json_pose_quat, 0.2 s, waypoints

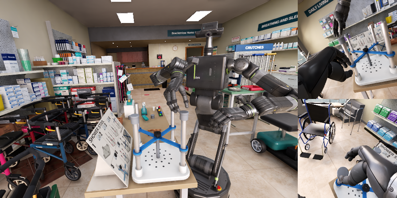R 601 103 360, 5 42 -91, 99 -14 0, 56, tips 15 11 124, 24 82 125, 7 82 125, -10 40 64, -22 39 58. L 460 202 248, 27 -54 -80, -71 45 -54, 13, tips 15 -33 124, 21 -60 125, 4 -60 125, -12 -61 121, -28 -63 110. Base. Camera 1100 361 552, -72 -64 -26, -66 75 -4
{"right": {"position": [0.601, 0.103, 0.360], "rotation": [0.143, -0.736, -0.642, -0.162], "gripper": 0.056, "thumb": [0.015, 0.011, 0.124], "index": [0.024, 0.082, 0.125], "middle": [0.007, 0.082, 0.125], "ring": [-0.010, 0.040, 0.064], "little": [-0.022, 0.039, 0.058]}, "left": {"position": [0.460, 0.202, 0.248], "rotation": [0.001, -0.418, 0.851, -0.317], "gripper": 0.013, "thumb": [0.015, -0.033, 0.124], "index": [0.021, -0.060, 0.125], "middle": [0.004, -0.060, 0.125], "ring": [-0.012, -0.061, 0.121], "little": [-0.028, -0.063, 0.110]}, "base": [0.000, 0.000, 0.000]}

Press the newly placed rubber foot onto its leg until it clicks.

{"right": {"position": [0.620, 0.103, 0.356], "rotation": [0.143, -0.737, -0.641, -0.162], "middle": [0.007, 0.082, 0.126], "ring": [-0.010, 0.040, 0.065], "little": [-0.021, 0.039, 0.059]}, "left": {"position": [0.460, 0.202, 0.247], "index": [0.021, -0.060, 0.126], "ring": [-0.012, -0.060, 0.122]}}
